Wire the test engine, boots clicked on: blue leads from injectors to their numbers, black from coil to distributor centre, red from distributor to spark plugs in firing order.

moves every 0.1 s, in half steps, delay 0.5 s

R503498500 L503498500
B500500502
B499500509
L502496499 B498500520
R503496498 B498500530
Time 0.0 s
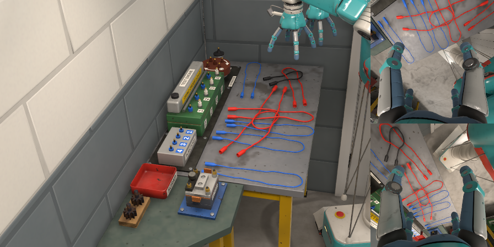C534 R609690680500600500502500400126t500427623i572500623m500572623r428500623e618650751 L573669615500600501498499600126t500573623i573500623m500427623r427500623e620631562

L503496498 B497501538
B496502546
B496504554
R499498498 L502498499 B495505561
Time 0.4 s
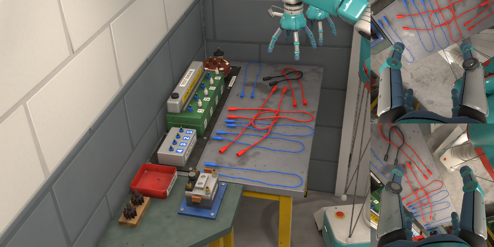C534 R609690680500600500503500400126t500427623i572500623m500572623r428500623e617651751 L574670614500600500496500600126t500573623i573500623m500427623r427500623e621631562

B495507568
L502496499 B494509575
B494511580
B495513587
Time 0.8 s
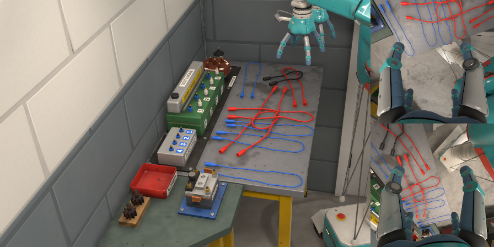C534 R606690671500600499515500401126t500427623i572500623m500572623r428500623e607650744 L579669602500600501484499599126t500573623i573500623m500427623r427500623e631631557

L502498499 B495515591
R499498496 L499500496 B495517590
B495520591
B495523586
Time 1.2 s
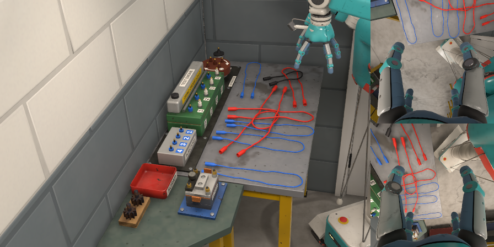C534 R604690658500600500532500405126t500427623i572500623m500572623r428500623e592650730 L590669585500600501467499594126t500573623i573500623m500427623r427500623e648631550

B495525582
B495528580
B495531572
B495533564
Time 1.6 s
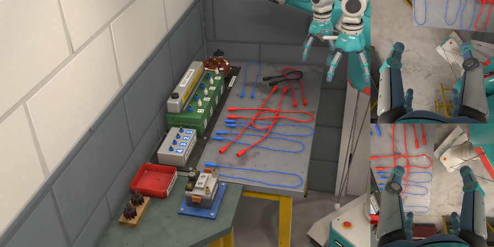C534 R604690639500600499555499416126t500427623i572500623m500572623r428500623e575651707 L608669565500600501445500583126t500573623i573500623m500427623r427500623e673631545

B495535558
B495538548
B495540539
R500498503 B495541532
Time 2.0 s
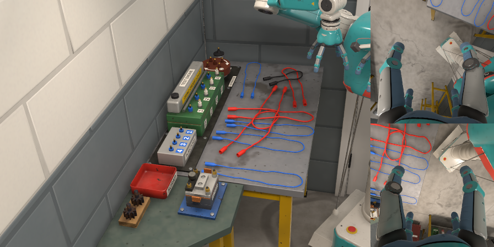C534 R607690621500600499573500431126t500427623i572500623m500572623r428500623e563650680 L628669550500600501427499568126t500573623i573500623m500427623r427500623e696631546

B496543522
L500498503 B496544513
B498545501
L498498504 B505546502
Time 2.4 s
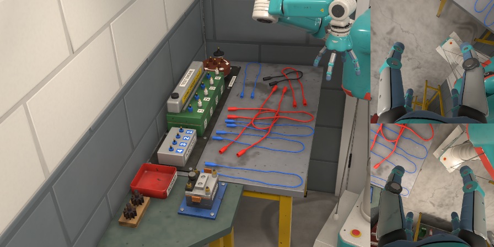C534 R611690609500600500583500444126t500427623i572500623m500572623r428500623e558650659 L644669542500600501417499556126t500573623i573500623m500427623r427500623e713631550

R501498502 B516546503
B528546506
B539546513
B549546521
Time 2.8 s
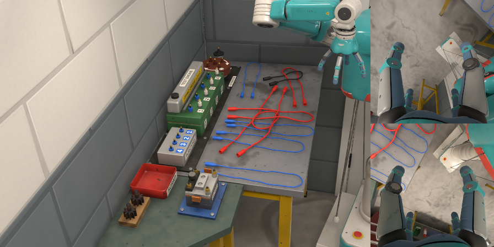C534 R613690604500600500586500450126t500427623i572500623m500572623r428500623e557650648 L650670539500600501413499550126t500573623i573500623m500427623r427500623e720631552

B556547525
B560547529
B560547529
B559548526
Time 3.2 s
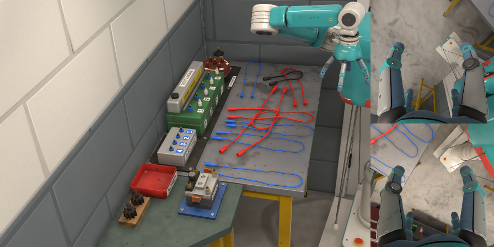C534 R612690589500600499590500457126t500427623i572500623m500572623r428500623e553650632 L654669527500600500410500543126t500573623i573500623m500427623r427500623e722631547

B555549521
B547550515
B538550507
B528551498
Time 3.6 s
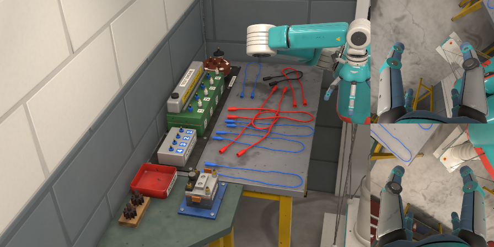C534 R608690554500600500595500470126t500427623i572500623m500572623r428500623e545650591 L659669499500600500404499529126t500573623i573500623m500427623r427500623e723631529

B517552488
B508553479
B505553472
B505550493
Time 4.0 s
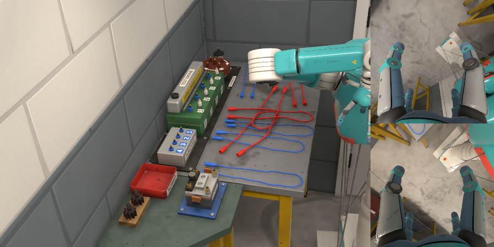C534 R609690523500600500598500482126t500427623i572500623m500572623r428500623e542651549 L666670475500600501401499517126t500573623i573500623m500427623r427500623e727631513

R503500498 B508548501
B511548473
L494498502 B513548447
B513547432
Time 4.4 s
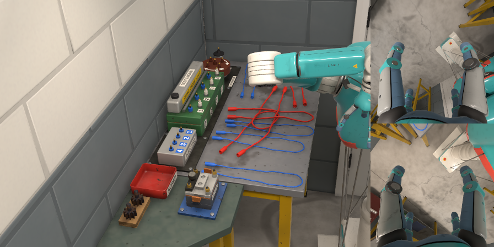C534 R606690522500600500597500477126t500427623i572500623m500572623r428500623e540650544 L660670471499600501403499522126t500573623i573500623m500427623r427500623e725631505

R502496506 L499494506 B513545426
R502498499 B515543421
B516542414
R496498501 B516541406
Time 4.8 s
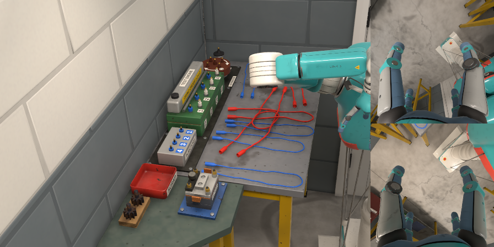C534 R607690518500600500598500479126t500427623i572500623m500572623r428500623e540651542 L662670468499600501402499521126t500573623i573500623m500427623r427500623e725631503

B516538404
L500498500 B516535401
B516532395
R498498501500502500500 B515530391
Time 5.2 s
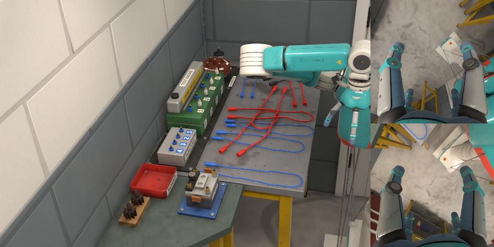C534 R598690524500600499594500465126t500427623i572500623m500572623r428500623e536650556 L645669467499600500406499534126t500573623i573500623m500427623r427500623e713631493

B514526391
R501498502 L501496502 B513523391
L498498501500502500500 B513519389
B513516388
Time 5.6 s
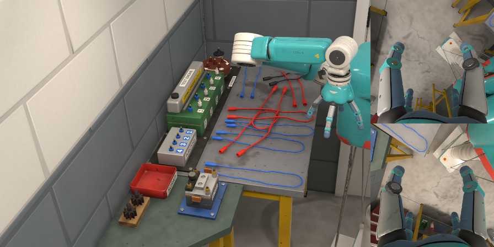C534 R587690533500600499585500447126t500427623i572500623m500572623r428500623e532651576 L621669467500600501415499553126t500573623i573500623m500427623r427500623e694631479

B514512389
B515508394
B515505398
B515502402
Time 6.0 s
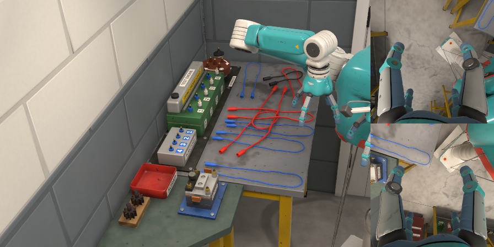C534 R577690546500600499569500427126t500427623i572500623m500572623r428500623e534650601 L594669474500600501430499572126t500573623i573500623m500427623r427500623e668631468

B516498412
B516495420
B516493428
R498498501 B515490438
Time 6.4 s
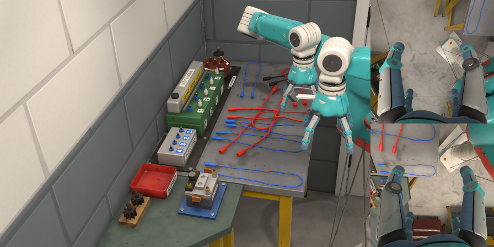C534 R570690563500600499547500412126t500427623i572500623m500572623r428500623e543650627 L568669489500600501453499588126t500573623i573500623m500427623r427500623e638631464

B514488450
R500498500500498500500 L502498499500498500500 B513485461
B512483470
R499498498 B509482479
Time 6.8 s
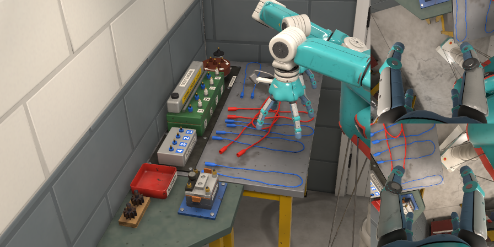C534 R568690581500600500523500403126t500427623i572500623m500572623r428500623e559650650 L547669510500600501477499597126t500573623i573500623m500427623r427500623e607631467

B506480487
L503496498 B504479491
B502478495
B499477499
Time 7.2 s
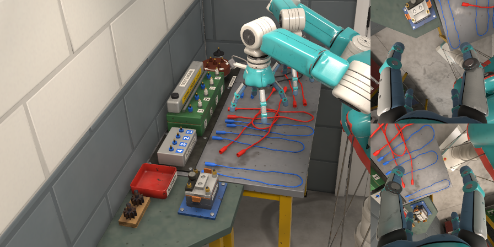C534 R568690595499600499504499400126t500427623i572500623m500572623r428500623e574651664 L533669529500600500496500600126t500573623i573500623m500427623r427500623e583631476

L503496498 B497477500
hold
hold
hold
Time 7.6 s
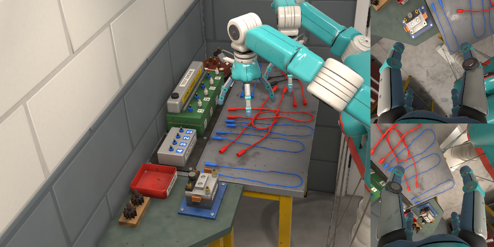C534 R566690600500600500496499400126t500427623i572500623m500572623r428500623e579651669 L526669537501600500503500600126t500573623i573500623m500427623r427500623e571631481

hold
hold
R494506505t500502500i499500500m500499500r501500500 L513514478 B500500500
R481518515500502500500t500510500i490500500m500490500r510500500 L522532456
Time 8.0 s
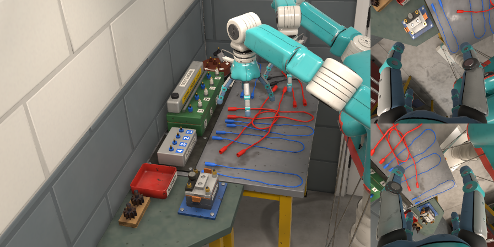C534 R566690600499600500496500400126t500427623i572500623m500572623r428500623e579651670 L526669536500600500504500600126t500573623i573500623m500427623r427500623e570631481

R459534521500508500500t500512500i488500500m500488500r512500500 L524546436
R455544534501514502500t500511500i489500500m500489500r511500500 L538548434
R451552545500522503500t500507499i490500499m500490499r510500499 L547550429500502500500
R438560544500528503500t500506500i489500500m500489500r511500500 L541562419
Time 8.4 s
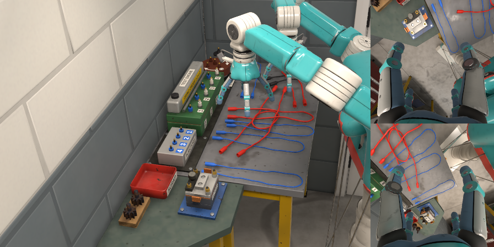C534 R566690600499600500496499400126t500427623i572500623m500572623r428500623e579651670 L526670536500600500504500600126t500573623i573500623m500427623r427500623e570631481

R433562541501530502500t500505500i489500500m500489500r511500500 L539568410e535522408
R437560540501534502500t500506500i488500500m500488500r512500500 L545568408e544526409
R442558539501536504500t500507500i489500500m500489500r511500500 L550566407e548534411
R441560535499538506500t500508500i489500500m500489500r511500500 L549568405500498500500e553538414
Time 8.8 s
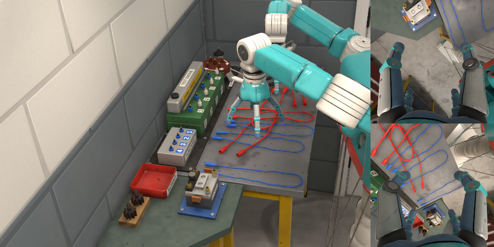C534 R557699606499600500489500401106t500440623i560500624m500560624r440500624e578656673 L533680522500600500503500600126t500573623i573500623m500427623r427500623e572632465

R440562533499538506500t500508500i488500500m500488500r512500500 L543568407
R442562536500538503500t500508500i488500500m500488500r512500500 L542564413
R446564538500538503500t500509500i487500500m500487500r513500500 L541558421
R448568537501536504500t500512500i492500500m500492500r508500500e490528497 L536552428
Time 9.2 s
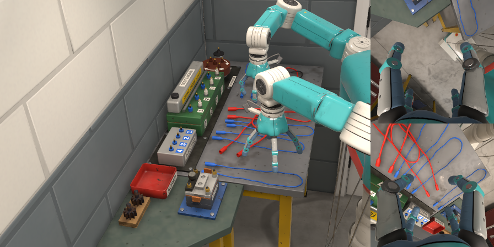C534 R543713615498600500464499407086t500447623i547500623m500547623r453500623e580663677 L542696503500600500504500600126t500573623i573500623m500427623r427500623e580637445

R447572536499534506500t500512500i494500500m500494500r506500500 L530546437
R449574532498532504500t500512500i496500500m500496500r504500500 L524536449
R459576526500526503500t500504498i491500497m500491497r509500497 L515520474
R470572520500518503500t500515494i475500489m500475489r525500489 L506504491500502500500
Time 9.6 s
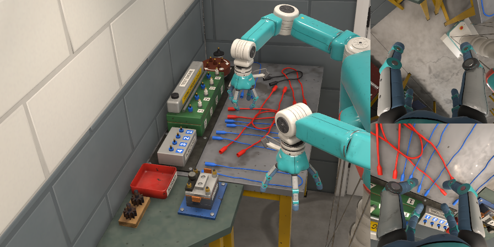C534 R530727623496600501439498421063t500457623i534500624m500534624r466500624e579671678 L551711484500600501503499600126t500573623i573500623m500427623r427500623e592646428

R482556513498512501500t500504499i495500498m500495498r505500498 L502498499
R494536505t500513496i487500494m500487494r513500494
R500514500501502502500t500496503i513500505m500513505r487500505
R500502500
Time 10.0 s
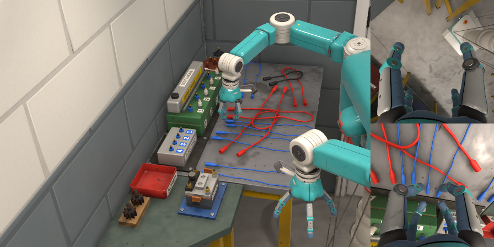C534 R518743631494600501421496438041t500471623i526500623m500526623r474500624e576678677 L557720471500600500503500600126t500573623i573500623m500427623r427500623e603654418

hold
hold
hold
hold
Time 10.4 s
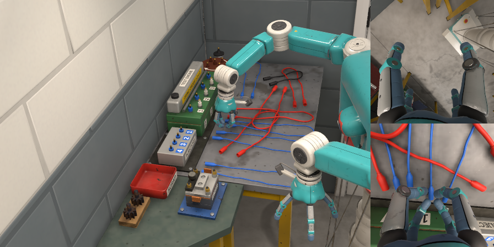C534 R514754633494600501417495444016t500482620i511500618m500512618r488500618e574685676 L557721471500600500504500600126t500573623i573500623m500427623r427500623e604655418

R503494500 L503496500
L503494500
hold
hold
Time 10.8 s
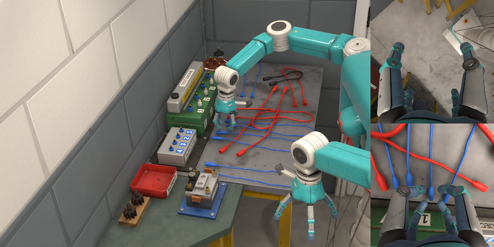C534 R514755633493600502417495445035t500475623i524500623m500524623r476500623e574686676 L557721471500600500504500600126t500573623i573500623m500427623r427500623e604655418

hold
R501512502
R500526503
R500534503499500498500
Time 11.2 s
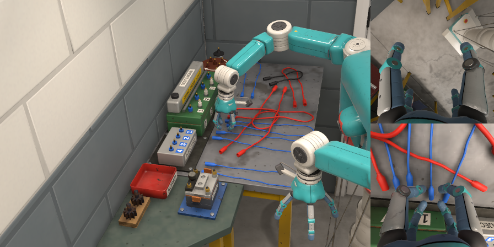C534 R514754633493600502417495445035t500475623i524500623m500524623r476500623e574685676 L557720471500600500504500600126t500573623i573500623m500427623r427500623e604655418

R500530503
R501522502
R500512500
hold
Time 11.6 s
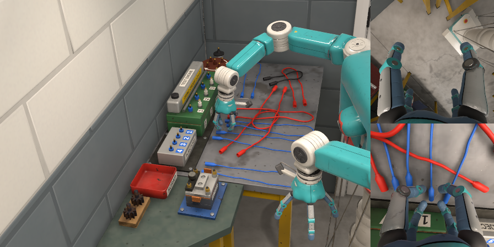C534 R514756633493600502417495445035t500475623i524500623m500524623r476500623e574686676 L557720471500600500504500600126t500573623i573500623m500427623r427500623e604655418

hold
hold
hold
R500500500t500504500i496500500m500496500r504500500
